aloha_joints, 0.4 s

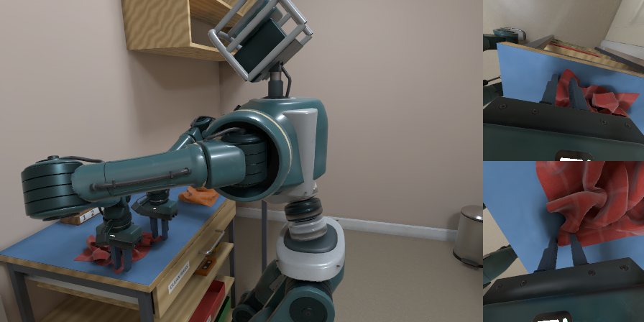R joints 84 12 -108 97 -101 72 -3, 404 5 813, 6 0 -100, 100 0 6, 25. L joints 89 43 -115 110 78 -65 -19, 416 175 813, 5 -1 -100, 100 2 5, 21. Torso joints 378. Base. Camera -110 754 1303, 28 -92 -27, -96 -29 -2
[1.558, 0.746, -2.000, 1.916, 1.357, -1.137, -0.330, 0.19, 1.471, 0.217, -1.881, 1.685, -1.769, 1.254, -0.048, 0.23, 0.378, 0.000, 0.000, 0.000]

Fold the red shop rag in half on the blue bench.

[1.551, 0.740, -2.002, 1.905, 1.329, -1.124, -0.322, 0.14, 1.466, 0.214, -1.886, 1.666, -1.774, 1.248, -0.060, 0.16, 0.378, 0.000, 0.000, 0.000]
